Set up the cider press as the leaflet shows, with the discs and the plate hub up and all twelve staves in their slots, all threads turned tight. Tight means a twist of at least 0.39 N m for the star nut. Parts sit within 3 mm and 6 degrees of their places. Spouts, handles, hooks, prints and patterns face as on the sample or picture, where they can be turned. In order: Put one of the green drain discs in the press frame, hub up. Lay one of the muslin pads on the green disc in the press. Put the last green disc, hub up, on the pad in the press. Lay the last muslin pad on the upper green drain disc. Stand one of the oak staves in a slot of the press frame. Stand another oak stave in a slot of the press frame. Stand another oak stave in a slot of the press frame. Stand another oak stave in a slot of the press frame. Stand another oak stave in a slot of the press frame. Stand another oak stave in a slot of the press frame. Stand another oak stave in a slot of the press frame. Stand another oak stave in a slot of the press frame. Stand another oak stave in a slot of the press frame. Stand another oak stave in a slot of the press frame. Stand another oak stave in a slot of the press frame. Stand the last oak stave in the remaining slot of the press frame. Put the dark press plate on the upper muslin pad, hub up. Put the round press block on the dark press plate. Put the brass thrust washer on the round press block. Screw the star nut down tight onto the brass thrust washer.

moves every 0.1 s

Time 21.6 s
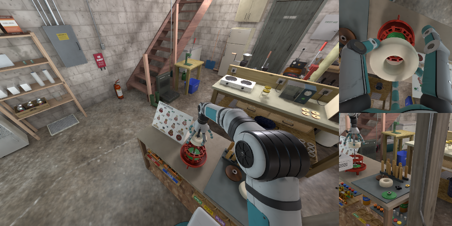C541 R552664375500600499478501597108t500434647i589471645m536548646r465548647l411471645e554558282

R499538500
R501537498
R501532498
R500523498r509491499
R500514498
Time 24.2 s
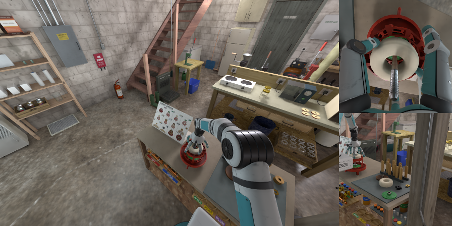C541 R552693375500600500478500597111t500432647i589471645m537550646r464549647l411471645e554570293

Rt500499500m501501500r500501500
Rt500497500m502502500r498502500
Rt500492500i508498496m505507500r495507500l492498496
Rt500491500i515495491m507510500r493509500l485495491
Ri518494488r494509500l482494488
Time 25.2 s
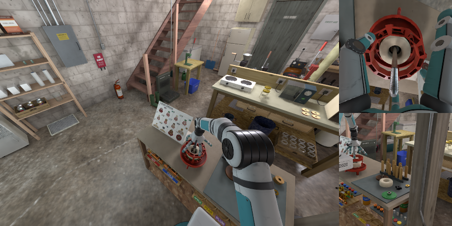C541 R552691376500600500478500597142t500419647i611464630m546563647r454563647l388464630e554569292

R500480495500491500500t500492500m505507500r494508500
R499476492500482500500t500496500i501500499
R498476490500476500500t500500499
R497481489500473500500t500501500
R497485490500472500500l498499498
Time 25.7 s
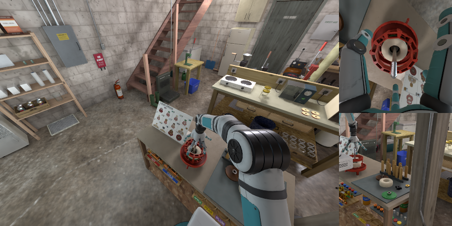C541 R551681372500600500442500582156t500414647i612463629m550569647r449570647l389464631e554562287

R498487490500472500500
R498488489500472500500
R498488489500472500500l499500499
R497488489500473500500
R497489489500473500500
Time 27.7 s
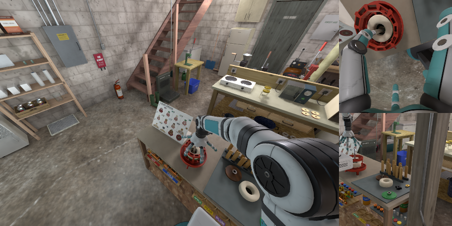C541 R546666352500600500459500409156t500414647i613463629m550569647r449570647l387463629e552546267

R499520492500480500500
R499532495500489500500
R500543497
R501550498500500500500
R501553499
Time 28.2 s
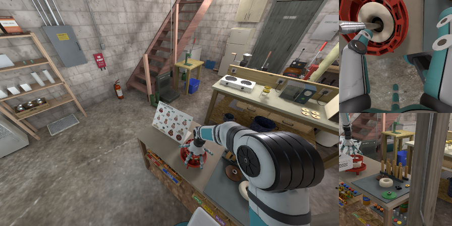C541 R546688350500600500472500404156t500414647i613463629m550569647r449570647l387463629e551552276

R500548499
R500540498
R500528498
R500518498
R500508498
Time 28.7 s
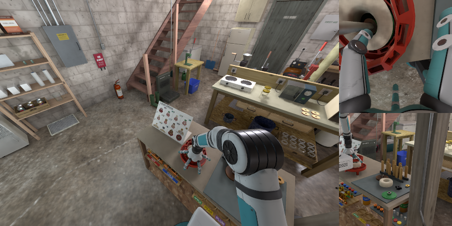C541 R546706350500600500472500404156t500414647i613463629m550569647r449570647l387463629e550562286

hold
hold
hold
R501504500
R501509500
R501508500
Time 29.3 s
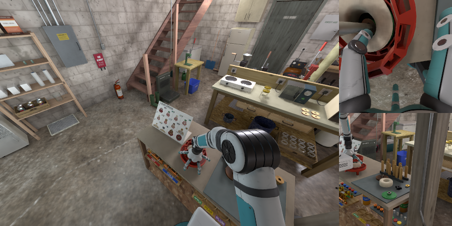C541 R546707350500600500472500404156t500414647i613463629m550569647r449570647l387463629e550564288

R500504499
R500501497
R499499496
R499499495
R500499495t500502500
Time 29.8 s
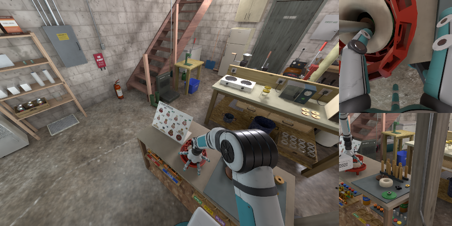C541 R546709350500600500472500404157t500413647i613463629m550569647r449570647l387463629e550564288

R500499496
hold
R500497499t500502500
R500495500
R501492501t500501500
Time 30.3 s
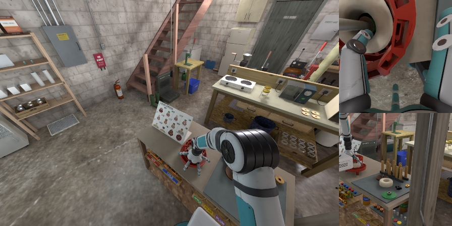C541 R546708349500600500472500404155t500415647i613463629m550569647r449570647l387463629e550564288

R501490502t500499500
R501492502
R500496500
hold
hold
hold
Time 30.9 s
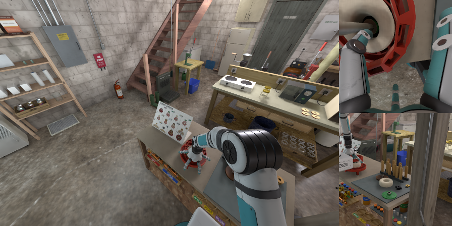C541 R546706350500600500472500404156t500414646i613463629m550569647r449570647l387463629e551563287

R500490499
R500480499
R500469498
R500460498
R500447499
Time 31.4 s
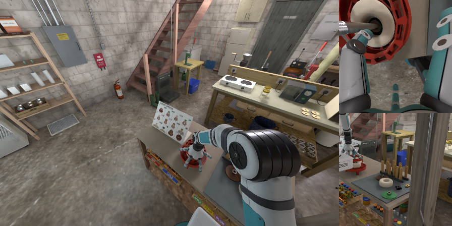C541 R546694350500600500472500404156t500414646i613463629m550569647r449570647l387463629e551556280

R501438500
R501434500500502500500
R501435500500504500500
R501439501499505500500
R501446503499507500500
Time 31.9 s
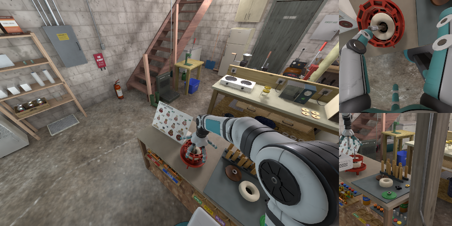C541 R546660351500600501467501406156t500414646i613463629m550569647r449570647l387463629e552544264

R502461505500512500500
R503476507500516500500
R504490510499522500500
R505499513500527500500
R505503514500529500500
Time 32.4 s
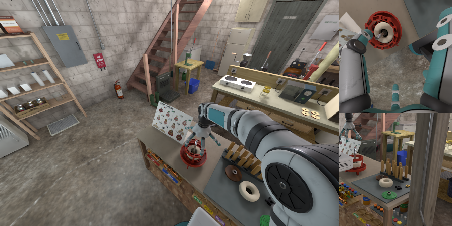C541 R547648355500600500441500419156t500414646i613463629m550569647r449570647l387463629e553543263

R505504514500529500500
R506503514500530500500
R506503513501530500500
R505503513501529500500
R504502513500529500500
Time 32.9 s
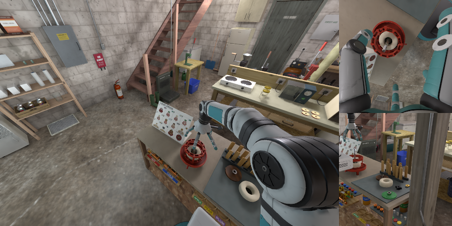C541 R551651364500600500405500468156t500414646i613463629m550569647r449570647l387463629e554548270

R505503514500530500500
R505503514501530500500
R505503513501529500500
R505502513500529500500
R505502513500530500500
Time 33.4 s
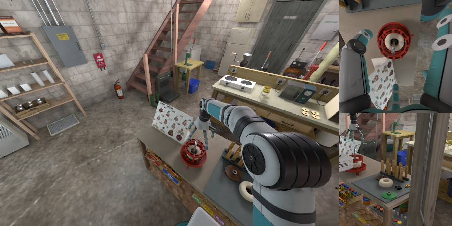C541 R553653373500600500403500524156t500414646i613463629m550569647r449570647l387463629e555553277

R505503513501530500500
R505503513501529500500
R505503514500529500500
R505504514500529500500
R505504514500530500500
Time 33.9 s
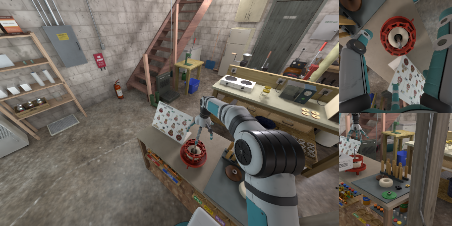C541 R556655381500600500430500572156t500414646i613463629m550569647r449570647l387463629e556559284

R505504513501530500500
R506505513501529500500
R506505513500529500500
R505506513500530500500
R505507513501530500500
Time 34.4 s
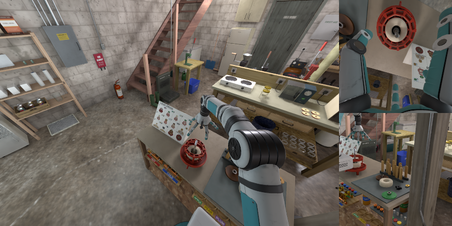C541 R559659389500600499479500598156t500414646i613463629m550569647r449570647l387463629e557567291

R505508513501529500500
R505510514500529500500
R505513514500529500500
R504520512500527500500
R504527510501523500500
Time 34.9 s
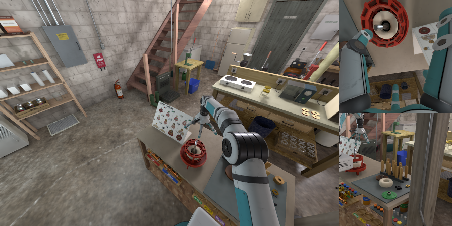C541 R561666397500600499533501594156t500414646i613463629m550569647r449570647l387463629e558578298

R502538505501513500500
R501545500
R500551498
R500552498501500500500
R500547498
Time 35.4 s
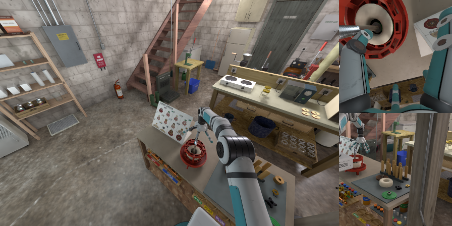C541 R562692398500600500544500590156t500414646i613463629m550569647r449570647l387463629e559591303

R500539499
R500528499
R500518498
R500506498
R500501498
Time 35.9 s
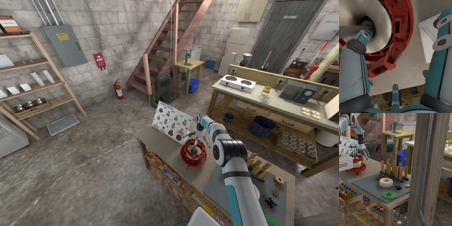C541 R562706398500600500544500590156t500414646i613463629m550569647r449570647l387463629e559599306

hold
hold
R501504498
R501510497500500499500
R501510497
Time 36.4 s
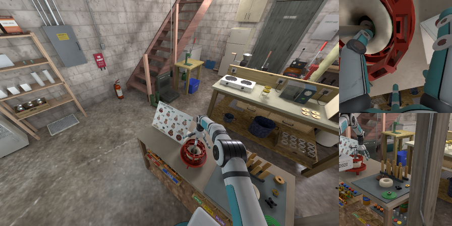C541 R562708398500600500544500590156t500414646i613463629m550569647r449570647l387463629e559600306

R500504499500500500500
R500501500
R500500500
R500499501
R500499502t500502501
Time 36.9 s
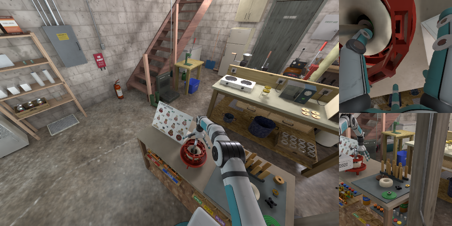C541 R562710399500600500544500590157t500413646i613463629m550569647r449570647l387463629e559603307

hold
hold
R500497499t500503501
R500495498
R500491496t500503501
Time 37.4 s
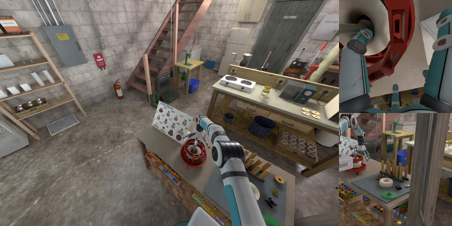C541 R562709399500600500544500590156t500414647i613463629m550569647r449570647l387463629e559603307

R500488495t500501500
R500491496
Rt500499500
Rt500499500
hold
hold
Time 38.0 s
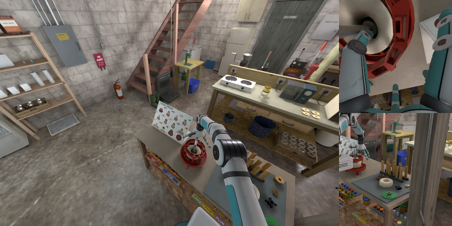C541 R562706398500600500544500590156t500414647i613463629m550569647r449570647l387463629e559599306

R500490498
R500480498
R500468499
R500460499
R500452498
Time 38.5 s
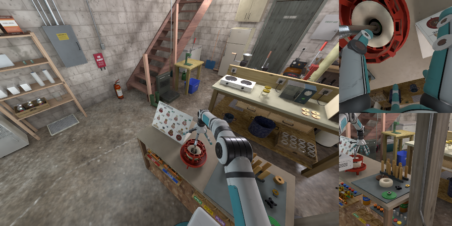C541 R562692398500600500544500590156t500414647i613463629m550569647r449570647l387463629e559592304

R500447498
R500447498
R500452497500501500500
R500460493500508500500
R500468487500516500500
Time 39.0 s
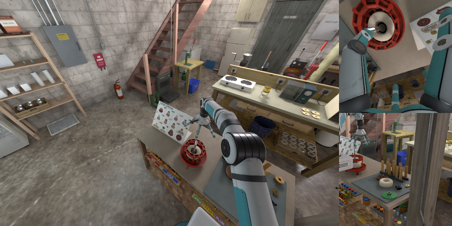C541 R562667397500600500551500586156t500414647i613463629m550569647r449570647l387463629e558579298

R500477482500522500500
R499484480500526500500
R499489479500527500500
R499492479499527500500
R500494479500528500500
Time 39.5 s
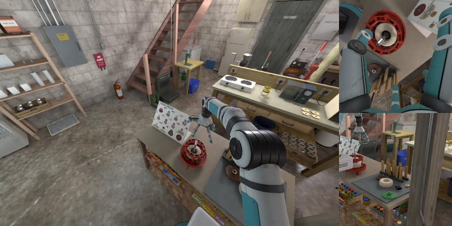C541 R562661387500600500586500552156t500414647i613463629m550569647r449570647l387463629e558567290

R500496479500528500500
R499496479500528500500
R499497479500527500500
R499498479500527500500
R499498479500528500500
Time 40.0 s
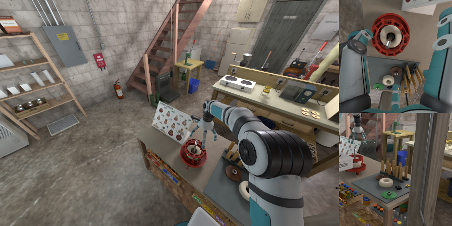C541 R561660376500600500600500502156t500414647i613463629m550569647r449570647l387463629e558558283

R499498479500528500500
R500499479500527500500
R500500479500527501500
R499500479500527501500
R499501479500528500500
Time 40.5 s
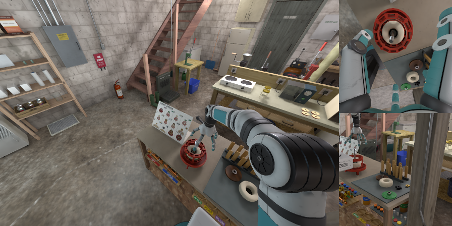C541 R561660366500600500588500452156t500414647i613463629m550569647r449570647l387463629e558551275

R499502479500528500500
R499503479500527500500
R500504479500527500500
R500507479500527500500
R499511479500527500500
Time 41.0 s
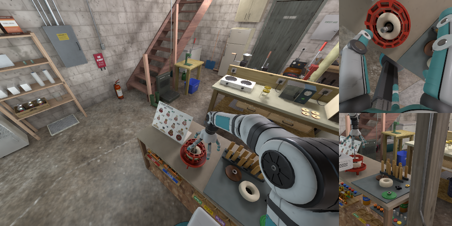C541 R560663355500600501552501415156t500414647i613463629m550569647r449570647l387463629e557547269

R499518482500524500500
R500526485499519500500
R500537491499511500500
R500545496
R500551498
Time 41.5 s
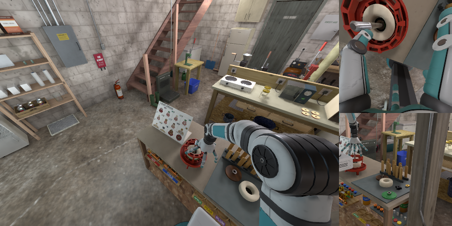C541 R560683351500600499530499405156t500414647i613463629m550569647r449570647l387463629e557550274

R500552499
R500547499
R500539498
R500528498
R500518498501500500500
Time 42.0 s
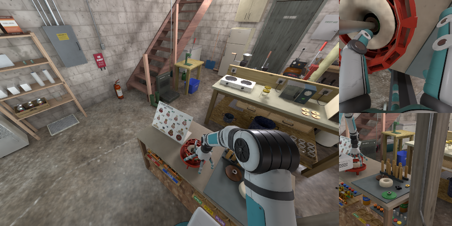C541 R560704350500600499531499405156t500414647i613463629m550569647r449570647l387463629e558562286

R500508498
hold
hold
hold
hold
R500505500
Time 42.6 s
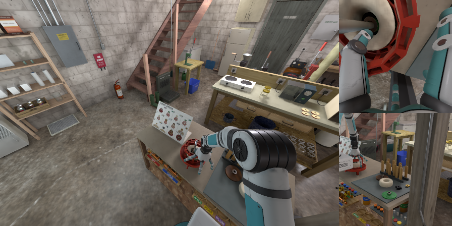C541 R560706350500600500531500405156t500414647i613463629m550569647r449570647l387463629e558563287

R500510500
R500509500
R500505499
R500502498
hold
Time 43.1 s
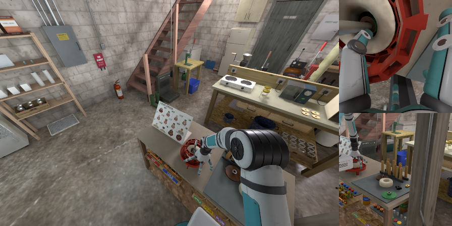C541 R560710351500600500531500405156t500414647i613463629m550569647r449570647l387463629e558565289

R501499497
hold
Rt500501500
hold
R500497499
R500495499
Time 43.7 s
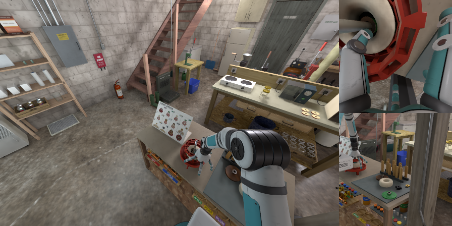C541 R560709350500600500531500405156t500414646i613463629m550569647r449570647l387463629e558565289

R500490499t500501500
R500488499
R500491499
hold
hold
Rt500499500
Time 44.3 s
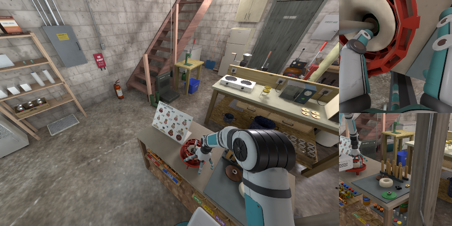C541 R560706351500600500531500405156t500414646i613463629m550569647r449570647l387463629e558563287

hold
hold
R500490499t500504500m498497500r501498500
R500479499t500508500m496495500r504495500
R500466498t500510500m494492500r505492500
R500457498t500510500m494492500r506491500
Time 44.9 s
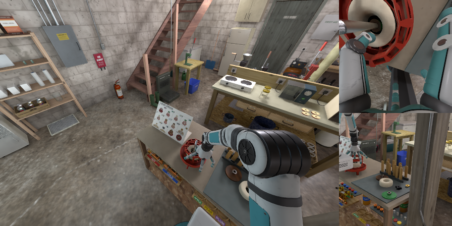C541 R560698350500600500531500405143t500421647i613463629m547564647r453565647l387463629e558558283

R500449499t500507500m494491500r506492500
R500446499t500506500m494491500r506492500
R500451499t500505500m494491500r506492500
R501460498t500506500m493491500r506492500
R506471493t500506500m493491500r506492500
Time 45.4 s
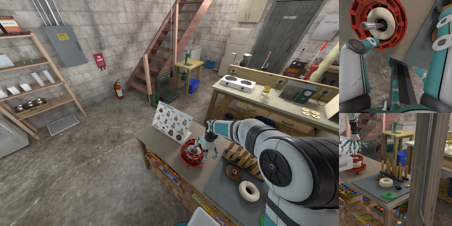C541 R560671350500600500531500405113t500432647i613463629m536550647r462552647l387463629e557547270

R513480486t500507500m493491500r506491500
R525492475t500508500m493491500r507491500
R535501466500501500500t500508500m493491500r507491500
R542509460t500508500m493491500r507491500
R544514456t500508500m497496500r506491500
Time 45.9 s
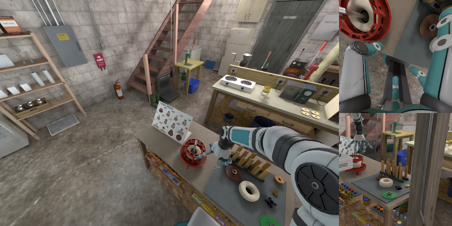C541 R577671334500600500530500405084t500444647i613463629m527537647r472539647l387463629e562541259

R545517455t500509500m497496500r503495500
R545519455500501499500t500510500r503496500
R545521455t500501499r502498499
R545521456t500504499i498501502m497495499r504495499l502501502
R544522456499501500500t500502500i501500500m500499500r501499500l501500500
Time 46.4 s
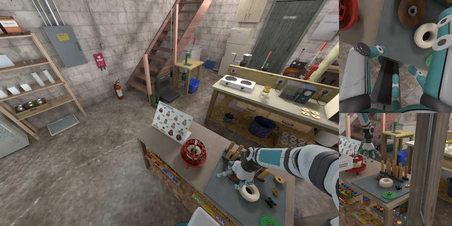C541 R601682311500600501529501404070t500453646i612464630m524533647r476533646l387464629e571540253

R544523456t500504501
R545524457500501499500t500504501l499499499
R544524457t500502499i499500501m499499499r500499499
R544525457t500502500i499500500m500501500r499501500
R544526457500501499500
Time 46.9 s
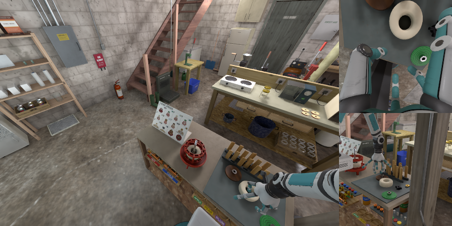C541 R624696288499600501527501404067t500457646i612464630m524533646r476533647l387463629e586544252

R544528458
R543529459t500501500
R541531460i500500501
R538534463499501499500
R529534472i500500501
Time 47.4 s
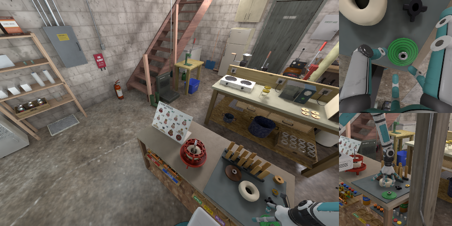C541 R644711268499600500526501403068t500458647i613463629m524534647r475534647l387463629e607555248

R519531482
R509522492
R502512498i501500499
R500505500
hold
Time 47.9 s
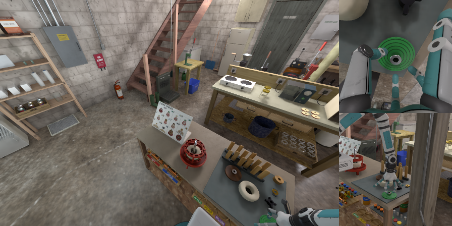C541 R649721264500600500526500403068t500458647i611464631m524534647r475534647l387463629e616563249

hold
Ri502499498
R499499499
hold
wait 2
R500504498t500504500m498497500r503497500
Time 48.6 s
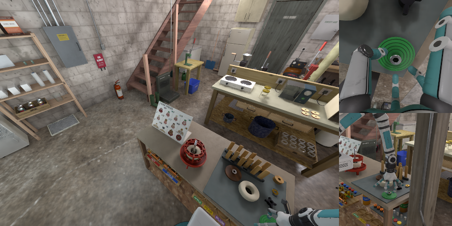C541 R649721264500600500526500403068t500458647i613463629m524534647r475534647l387463629e616563249

R500509497t500507500m496494500r505494500
R500512498t500510500m494491500r506491500
R500513499t500511500m493490500r507490500
R499510499t500511500m493490500r507490500
R499505499t500511500m493490500r507490500
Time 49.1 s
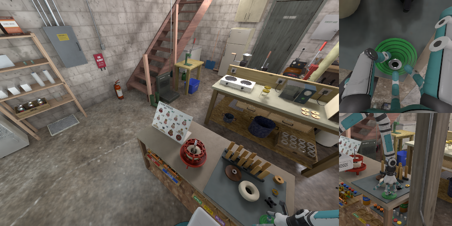C541 R649727263500600500526500403042t500471647i613463629m517524647r483523647l387463629e620568250

R500501499501500500500t500511500m493490500r507490500
Rt500507499m496495499r502497499
Rt500502498i499500501m499498498r501499498l501501501
R499501500t500505496i496501504m498497496r503497496l504502504
Rt500507495i493503507m496495495r505494495l506502505
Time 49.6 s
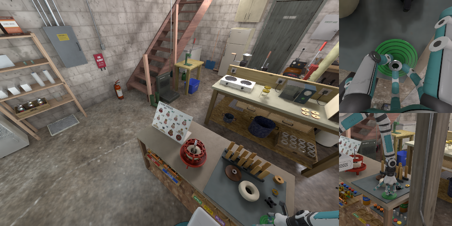C541 R649728263500600500526500403030t500477646i612463630m513519647r486518647l388464630e620569250

Rt500506496i493503506l506502505
Rt500508497i493503506m495494497r505494497l506502505
R499498499i494502505r504494498l506502505
R499494499t500505498m497496499r503496499l506502505
R499488500l506502504
